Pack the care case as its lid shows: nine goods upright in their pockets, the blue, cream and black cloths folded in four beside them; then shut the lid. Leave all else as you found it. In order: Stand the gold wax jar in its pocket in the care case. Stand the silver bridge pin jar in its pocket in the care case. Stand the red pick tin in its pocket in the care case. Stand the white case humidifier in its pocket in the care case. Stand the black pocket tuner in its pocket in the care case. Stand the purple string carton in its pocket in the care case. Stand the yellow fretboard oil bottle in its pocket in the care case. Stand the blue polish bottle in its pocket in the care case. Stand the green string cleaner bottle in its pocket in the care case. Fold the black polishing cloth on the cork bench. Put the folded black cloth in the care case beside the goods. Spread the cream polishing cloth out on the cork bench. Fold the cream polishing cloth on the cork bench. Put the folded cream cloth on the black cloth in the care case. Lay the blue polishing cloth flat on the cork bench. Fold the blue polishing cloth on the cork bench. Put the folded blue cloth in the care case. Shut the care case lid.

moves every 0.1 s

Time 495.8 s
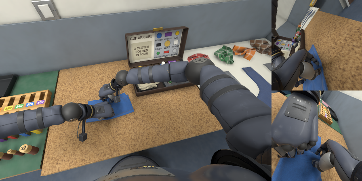C555 R461653337500600501400500506007t515531624i515563624m506543573r490540565l479539559e557576322 L464653313497597524404504471003t515465623i516438625m507456569r490459562l478460556e375578263 E492555

Rt502518495i503485496m500500497r500500497l501500497 Lt500505501m500500502r500502503l500500503
Rt502517494i503485495m500500497l501501497 Lt500502501m499500505r500501504l501501503
Rt502519492i503482492m500500497r500500497l501501498 Lt501496499i501506498m500500503r500500502l501501502
Ri503483493m500500497l500500498 Lt501490497i502512496m500500499r500499498l500500498
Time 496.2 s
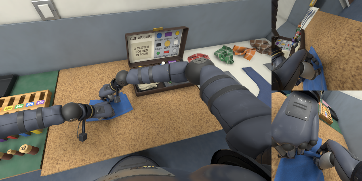C555 R461653337500600500400500506000t516541622i516556623m507544569r491540561l479540555e557576321 L463653313497597524404504471001t515464623i516440624m506457573r490460566l479461559e375578263 E492555

Rt502516494i503485494m500500497r500500497l500500498 Lt501486495i502515495m500500497r500500497l501500497
Rt502520492i503481492m500500497r500500497l500500498 Lt502485495i503513495m500500497r500500497
Rt501521490i500479490m500500497l500501498 Lt502486494i503513495m500500497r500500497l501499498
Rt503524489i503476489m500500497r499501498l500501498 Lt501492497i501507498m500500497r500500497l500500498
